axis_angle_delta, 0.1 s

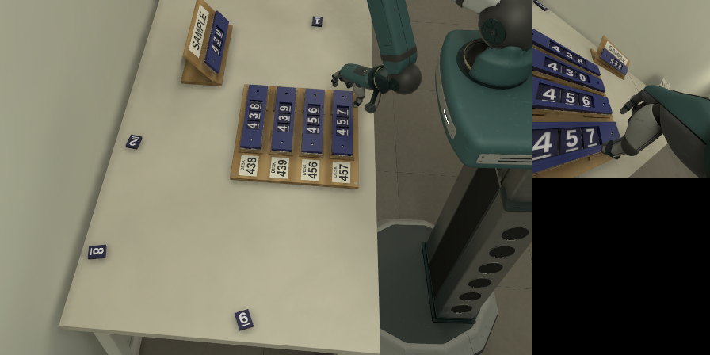R 293 -254 861, 12 -22 -97, 68 -69 25, 42, tips 15 8 124, 15 86 126, 6 44 74. Base. Camera 473 837 1989, 2 -58 -81, -100 -3 0

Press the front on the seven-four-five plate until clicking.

position: -0.1 -0.8 -0.4; rotation: 0.36 -0.51 -0.78 5.8; gripper: 4.2; thumb: 0.0 0.0 0.0; index: 0.0 0.1 0.0; middle: 0.0 0.0 0.1
base: 0.0 0.0 0.0
